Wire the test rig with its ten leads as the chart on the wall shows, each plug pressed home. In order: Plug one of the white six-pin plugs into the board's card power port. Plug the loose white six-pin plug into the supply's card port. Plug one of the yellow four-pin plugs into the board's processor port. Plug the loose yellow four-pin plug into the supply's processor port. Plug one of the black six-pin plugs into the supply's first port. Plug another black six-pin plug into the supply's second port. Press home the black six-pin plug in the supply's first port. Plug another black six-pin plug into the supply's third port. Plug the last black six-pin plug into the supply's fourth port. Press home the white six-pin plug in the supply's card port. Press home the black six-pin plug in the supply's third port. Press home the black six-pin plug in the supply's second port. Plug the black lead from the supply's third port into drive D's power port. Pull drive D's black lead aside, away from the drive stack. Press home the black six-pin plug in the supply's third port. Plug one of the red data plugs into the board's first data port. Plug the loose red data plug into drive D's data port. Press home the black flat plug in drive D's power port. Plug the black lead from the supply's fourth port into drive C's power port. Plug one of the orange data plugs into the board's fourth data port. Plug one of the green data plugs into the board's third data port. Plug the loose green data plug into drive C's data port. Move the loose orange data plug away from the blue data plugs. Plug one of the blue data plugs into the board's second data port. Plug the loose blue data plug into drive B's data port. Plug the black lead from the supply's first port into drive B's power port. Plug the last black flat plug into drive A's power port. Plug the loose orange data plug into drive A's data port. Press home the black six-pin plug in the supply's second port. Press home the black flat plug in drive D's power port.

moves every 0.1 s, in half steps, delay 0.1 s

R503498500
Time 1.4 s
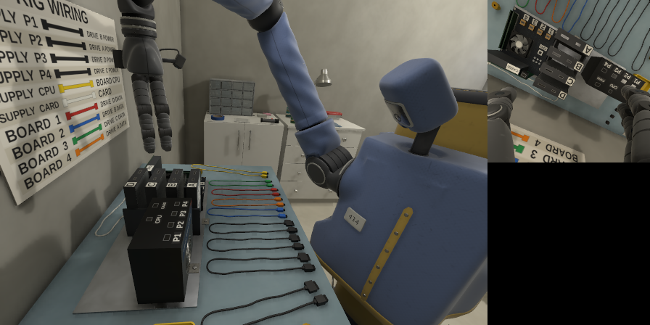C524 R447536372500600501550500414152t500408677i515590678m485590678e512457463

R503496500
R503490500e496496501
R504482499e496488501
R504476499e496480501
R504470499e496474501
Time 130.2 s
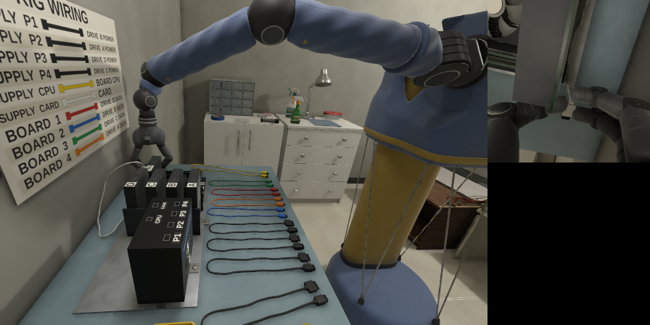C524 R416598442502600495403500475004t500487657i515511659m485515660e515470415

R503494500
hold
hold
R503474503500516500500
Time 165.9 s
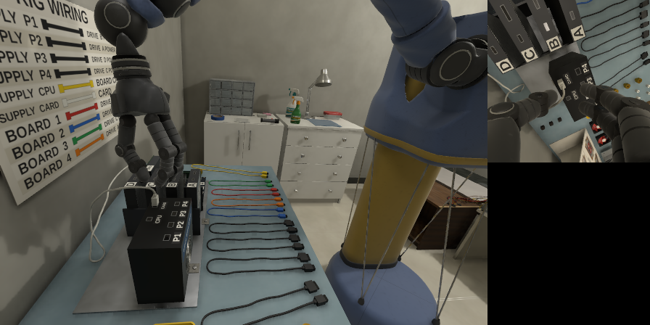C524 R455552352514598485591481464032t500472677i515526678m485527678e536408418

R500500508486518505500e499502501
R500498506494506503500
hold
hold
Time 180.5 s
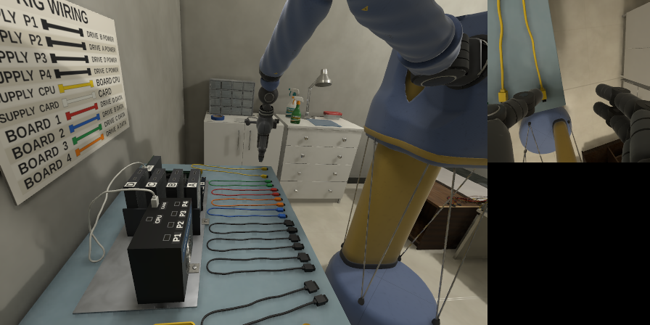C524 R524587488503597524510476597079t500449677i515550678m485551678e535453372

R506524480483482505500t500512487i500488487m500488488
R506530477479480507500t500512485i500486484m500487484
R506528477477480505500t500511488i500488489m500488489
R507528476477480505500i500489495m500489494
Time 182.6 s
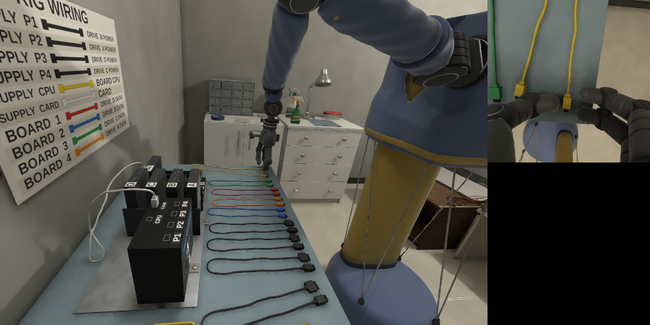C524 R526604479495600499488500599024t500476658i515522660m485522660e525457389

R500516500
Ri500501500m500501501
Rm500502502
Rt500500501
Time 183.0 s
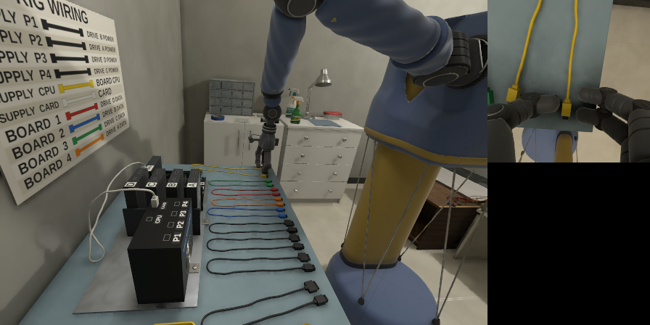C524 R526606479495600500488500599023t500476658i515522660m485521658e524458391

R501504499
R501502499i500501501m500502503
R500496500t500500502
R500492500
Rm500502503
R501498501t500500499
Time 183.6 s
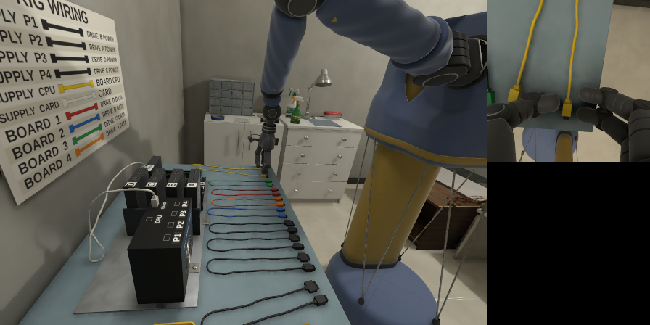C524 R525606478495600499488500599024t500476659i515523660m485522660e524458391

R503504503
R504506501i500499500m500501501
hold
R503504500m500502502
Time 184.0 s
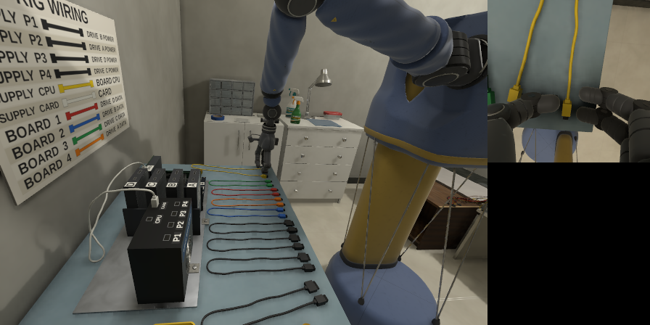C524 R525606479495600500488500599023t500476659i515523660m485522660e524458391

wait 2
Rt500505500i500495500m500496501
hold
Ri500495500m500496501
Rt500503500i500495500m500496501
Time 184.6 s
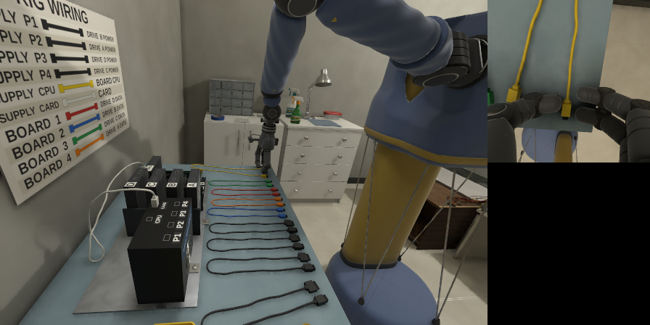C524 R525606479495600500488500599016t500480658i515519660m485519659e524458391

Rt500503500i500495500m500496501
Rt500503500i500495500m500496501
Rt500503500i500495500m500496501
Rt500499500i500495500m500501501
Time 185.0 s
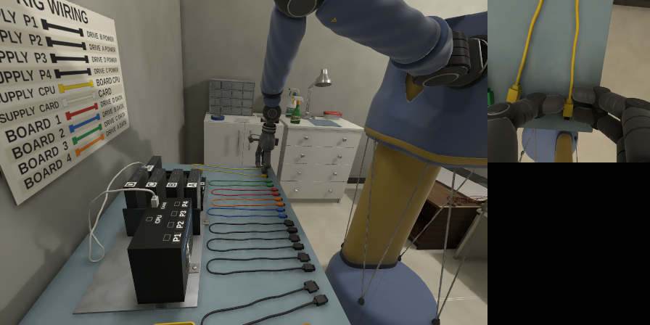C524 R525606479495600500488500599008t500483658i515513660m485515659e524458391

Ri500494500
Ri500494499
Ri500494499
Ri500499499
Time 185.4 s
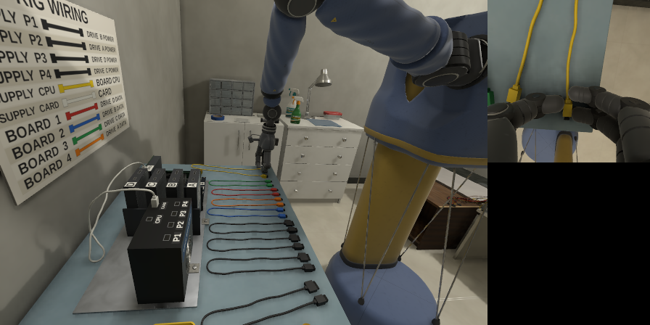C524 R525606479495600500488500599007t500482658i515508660m485515659e524458391

Rt500505498i500497497m500497499
Rt500510495i500493495m500493497
Rt500513493i500490494m500490496
hold
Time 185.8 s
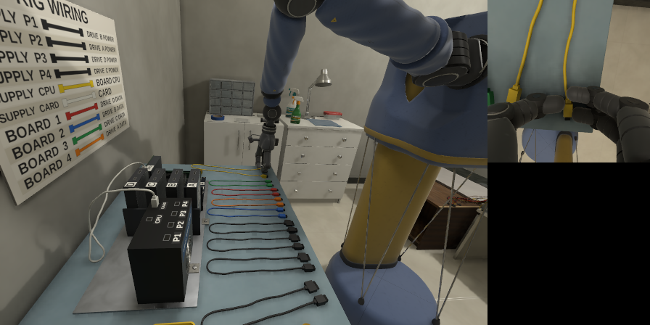C524 R525606479495600500488500599003t500484657i515506659m485514658e524458391

Rt500510495
Rt500510495
Rm500490497
Rt500510495
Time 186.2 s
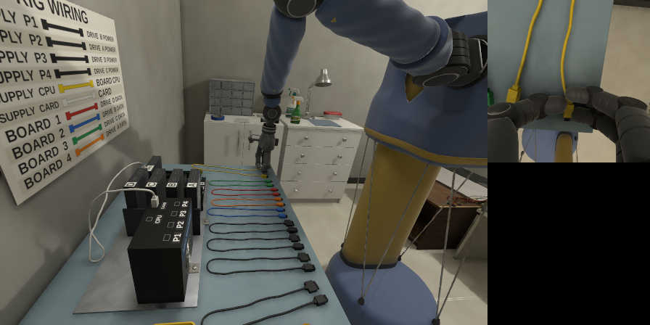C524 R525606479495600500488500599000t500486656i515505659m485514658e524458391

hold
hold
R501494499
R501488499t500511494i500491495m500490496
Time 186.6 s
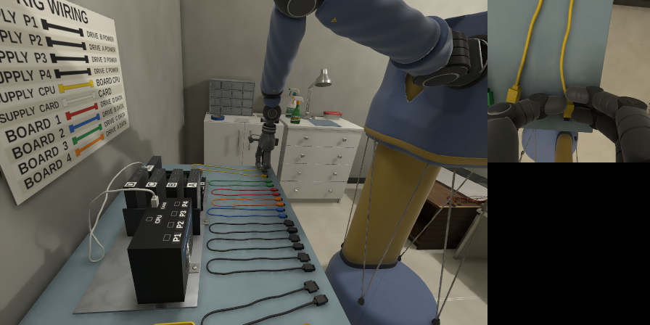C524 R525606479495600500488500599000t500487657i515505659m485514659e524458391

R499480501i500490495
R497470503m500489495
R494464503
R492462500
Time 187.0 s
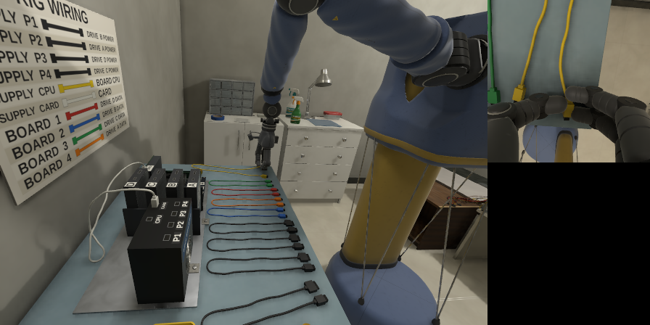C524 R525603478495600499488500599000t500487657i515504659m485514659e525457389

R494476500t500512494i500490494
R499490501
hold
hold
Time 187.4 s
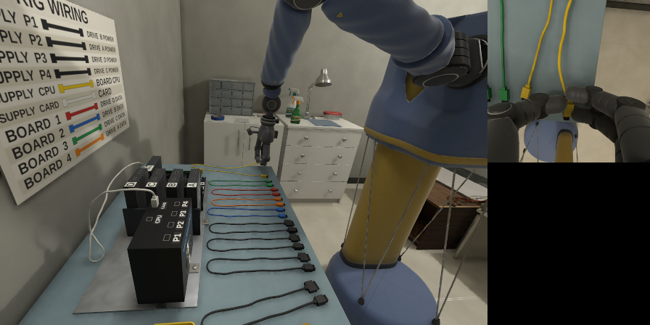C524 R523598478495600499488500599000t500487657i515504660m485514660e526455387

Rm500488494
hold
hold
hold
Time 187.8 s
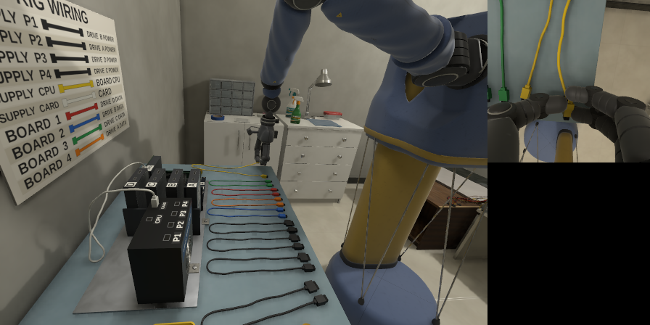C524 R523598478495600499488500599000t500487657i515504660m485514660e526455387

R503498503
hold
hold
hold
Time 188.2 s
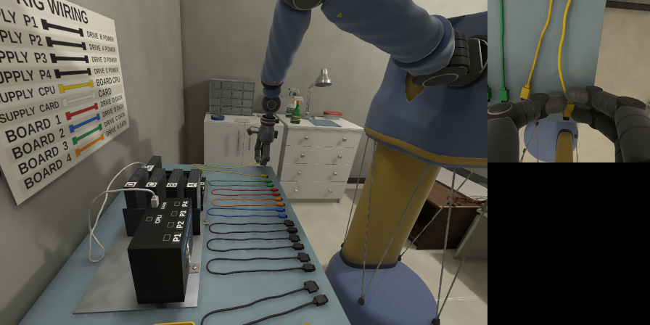C524 R523598478495600499488500599000t500487658i515504660m485513660e526455387

hold
hold
hold
hold
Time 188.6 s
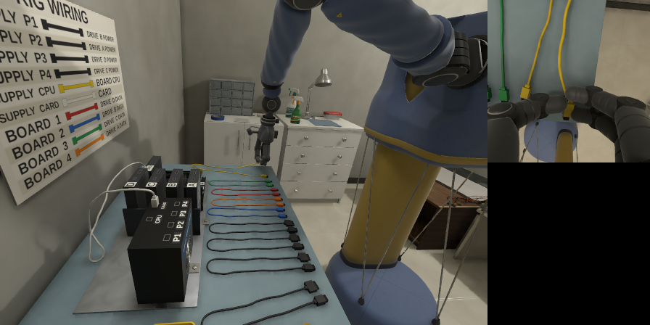C524 R524598478495600499488500599000t500487658i515504660m485513660e526455387

hold
hold
hold
hold
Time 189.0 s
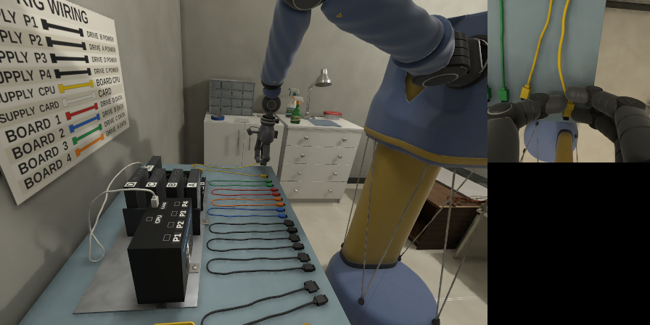C524 R524598478495600499488500599000t500487658i515504660m485513660e526455387

hold
hold
hold
hold
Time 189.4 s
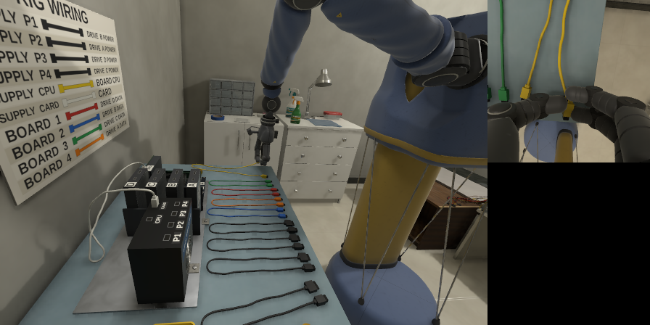C524 R523598478495600499488500599000t500487658i515504660m485513660e526455387

hold
hold
hold
hold
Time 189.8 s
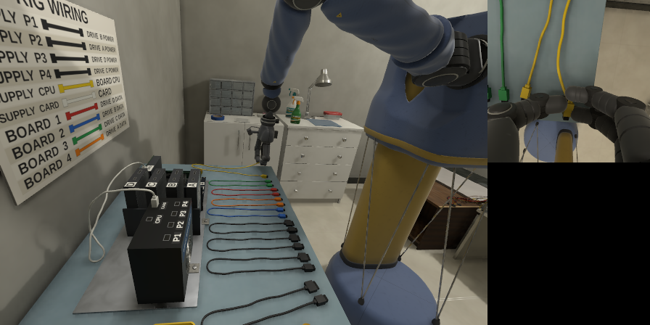C524 R523598478495600499488500599000t500487658i515504660m485513660e526455387

hold
hold
hold
hold
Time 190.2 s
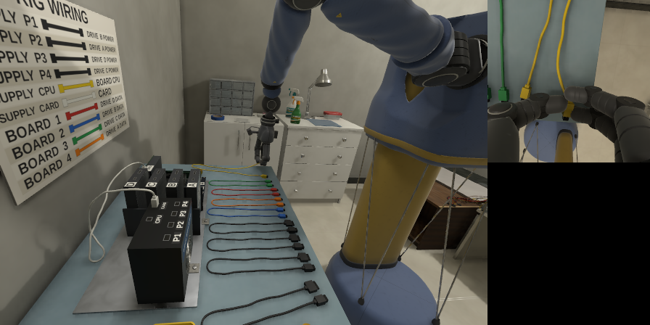C524 R523598478495600499488500599000t500487658i515503659m485513660e526455387

hold
hold
hold
hold
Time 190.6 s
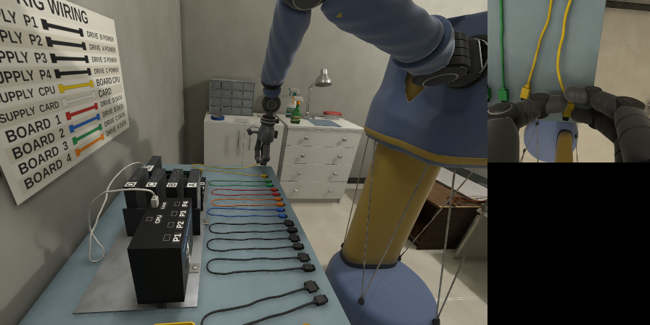C524 R523598478495600499488500599000t500487658i515503659m485513660e526455387

hold
hold
hold
hold
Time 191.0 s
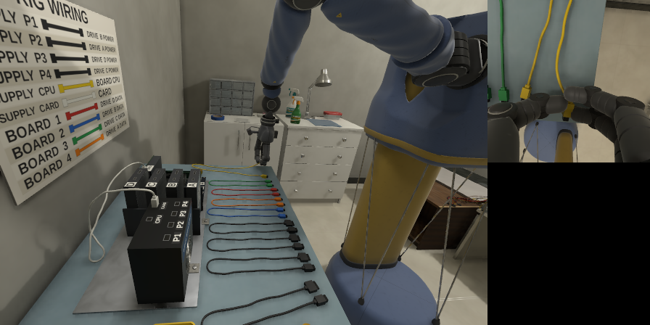C524 R523598478495600499488500599000t500487658i515503659m485513660e526455387

Rt500512493i500491495
hold
hold
hold
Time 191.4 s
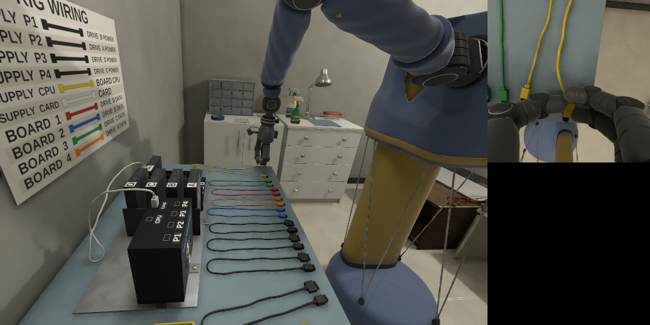C524 R523598478495600499488500599000t500487658i515503659m485513660e526455387

Rt500512493i500493496m500488494
hold
R499480499
R492440494500502503500e517474478
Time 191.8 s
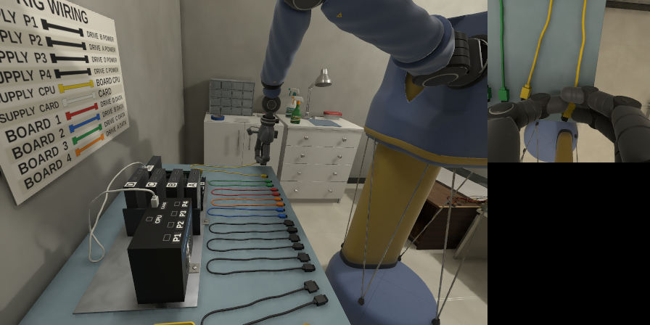C524 R524598478495600499488500599000t500488658i515499658m485513660e526455387

R486404489501504507500
R485392484500506508500
R485392484498506507500
R483392486498506507500
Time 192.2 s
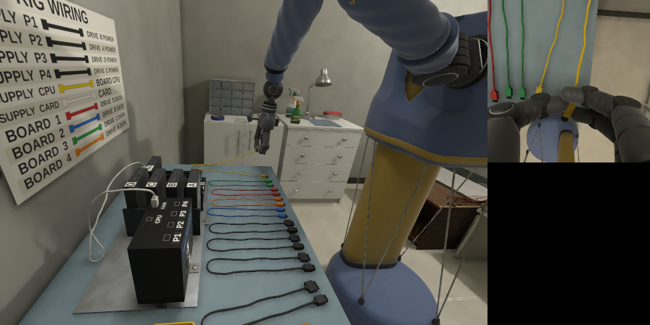C524 R521581475491600500491499600000t500488658i515499658m485513660e532448379

R482392487498506507500
R480392486498506507500
R482394481500504508500
R479400470501504510500
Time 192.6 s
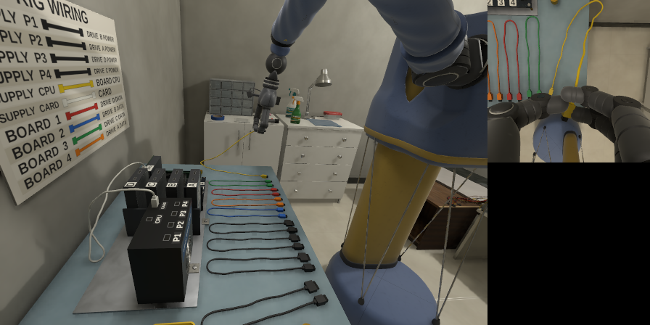C524 R516558472485599501496499600000t500488658i515499658m485513660e541440370

R475410457500504511500e566430458
R471424442498504516500e580416456
R471436430500504520500e584448440
R468452419504502521500
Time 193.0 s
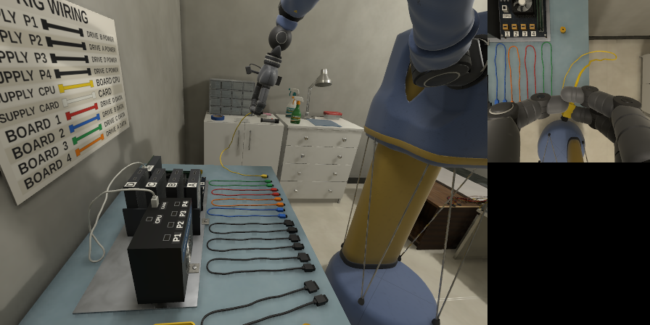C524 R510539462476597501499498600000t500488658i515499658m485513660e555426361

R464466406504500521500
R463476402503500523500
R466478402503500525500
R466478405503500525500
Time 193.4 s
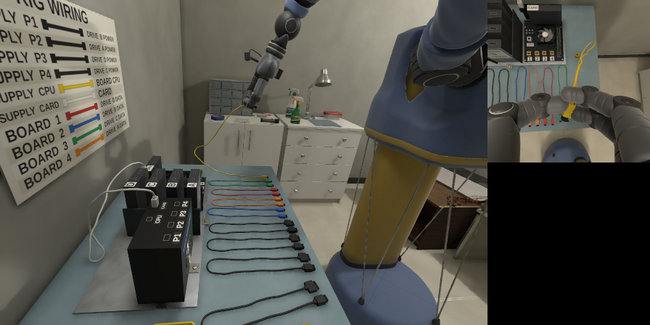C524 R502531442461592504500496600000t500488658i515499658m485513660e575425343

R467476403503500525500
R466478402503500525500
R466482402503500525500
R467490401504500527500
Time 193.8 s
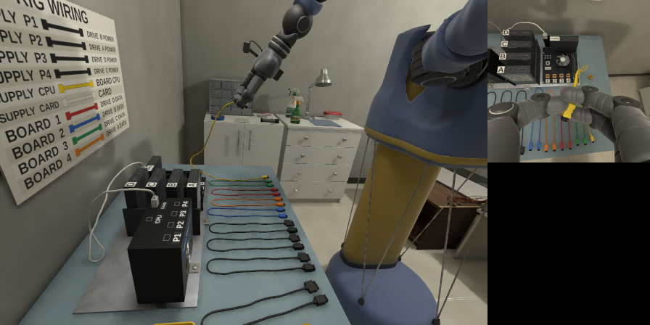C524 R494527421445584507502493600000t500488658i515499658m485513660e596435325

R469500402504500530500e605598433
R474510408504500530500e608600442
R480518413504498533500e607624449
R483532414504498535500e617628456
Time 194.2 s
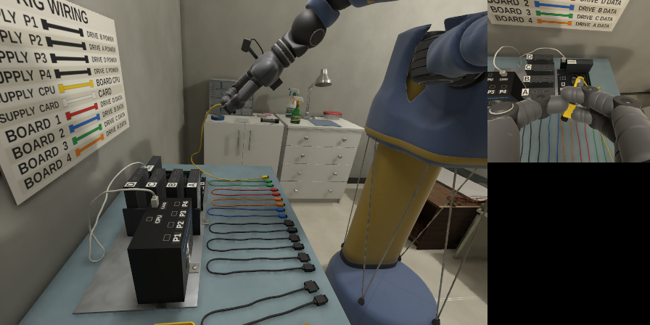C524 R486527399430571509504491600000t500488658i515499658m485513660e618453311

R484546412507500538500e618612469
R487552412507500538500e616604479
R488554416508498540500
R490552421507498538500
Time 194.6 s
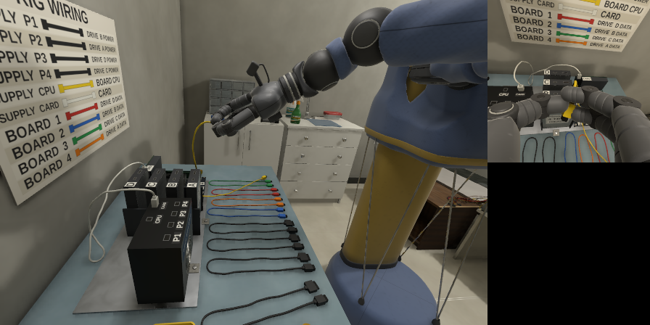C524 R482536380415551511505488599000t500489658i515499658m485513660e642475304

R490554426508498537500e568620506
R490550429507498535500
R488548428505500537500
R485556425507500538500
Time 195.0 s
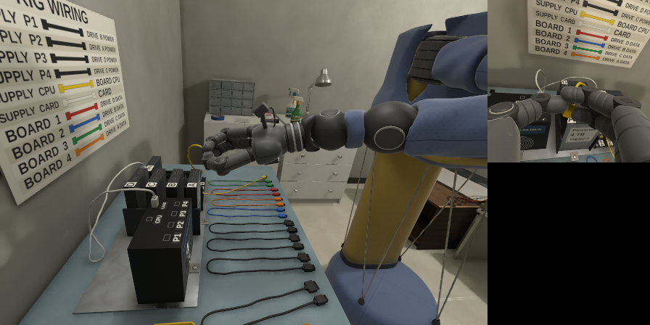C524 R479547363405528511507484599000t500489658i515499658m485513660e658502305

R477554430508498537500e515652541
R467550452507498533500e485628539
R458534488505498523500e461592529
R452518519
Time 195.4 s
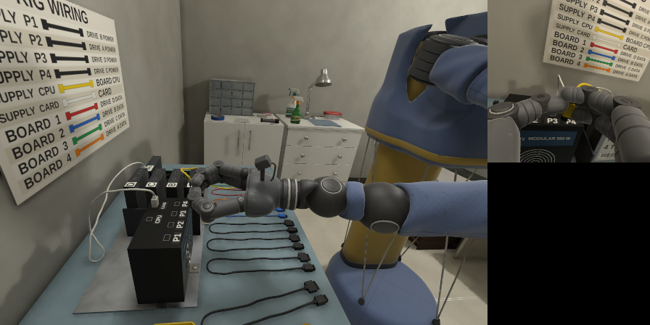C524 R474558349401503512511482598000t500489658i515499658m485513660e663532312

R453508535
R460504531
R477500520
R494496508
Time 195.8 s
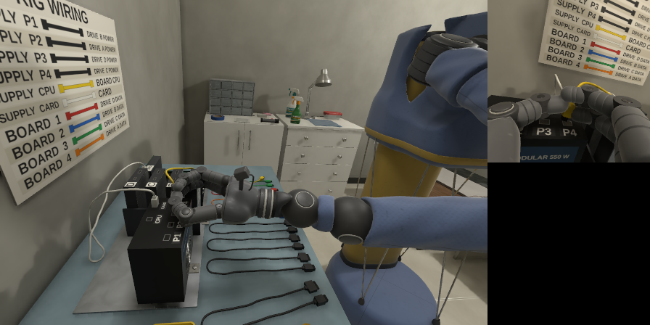C524 R464562353401499511511481597000t500489658i515499658m485513660e653541315

hold
hold
hold
R500496503
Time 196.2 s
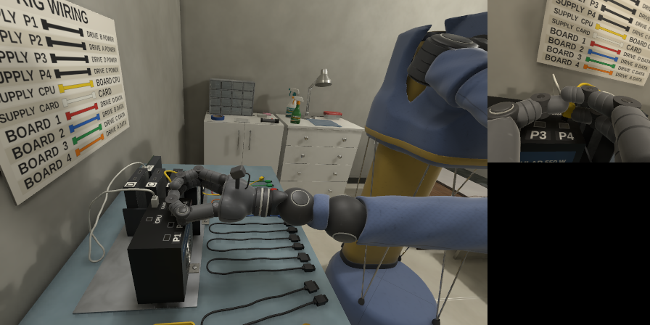C524 R463562354401499511511481598000t500489658i515499658m485513660e652541316

hold
R501494501
hold
hold
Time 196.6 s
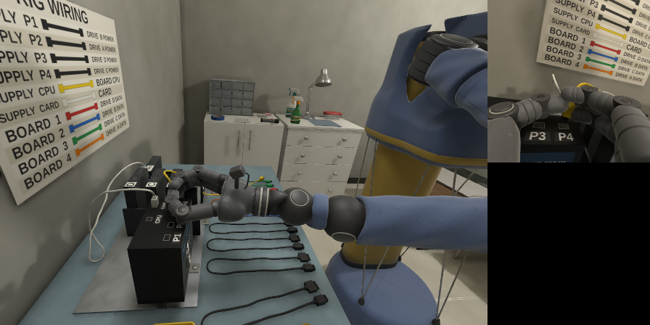C524 R462562354401499511511481598000t500489658i515499658m485513660e652541315

R501498504499500501500
R504502504500502506500
R506508506500504508500
hold
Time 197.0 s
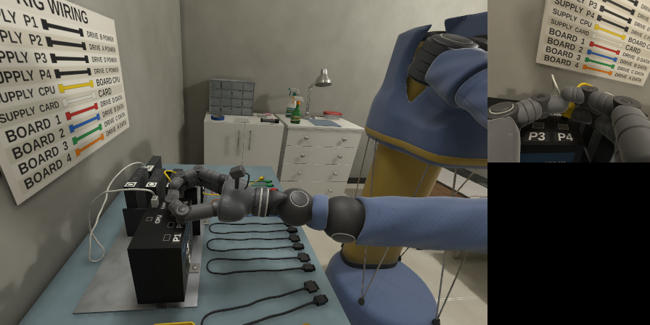C524 R463562354401497511512481597000t500489658i515499658m485513660e652542316

R503500503
hold
hold
hold
R501498501
